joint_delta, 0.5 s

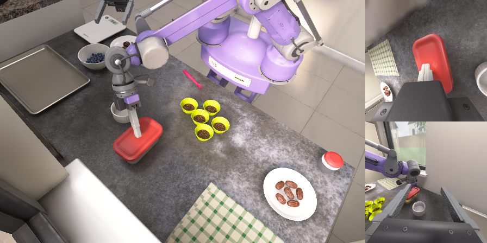R joints 45 3 132 90 80 89, 406 -290 1053, 81 58 -12, 57 -82 -6, 80. L joints -28 43 108 -34 85 21, 574 -11 851, 22 45 -86, -13 -86 -49, 0. Torso joints 276. Camera 809 326 1480, -48 -34 -81, -65 76 7

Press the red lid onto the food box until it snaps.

R499501500500499500500 L502518523501500498500
